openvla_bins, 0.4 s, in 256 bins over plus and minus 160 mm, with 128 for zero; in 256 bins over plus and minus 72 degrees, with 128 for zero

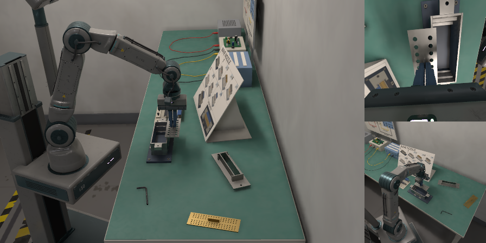R -36 8 1649, 2 87 49, -100 0 5, 3. Base. Camera 909, -5 -87 -49

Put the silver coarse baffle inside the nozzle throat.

92 136 124 129 124 136 0 128 128 128
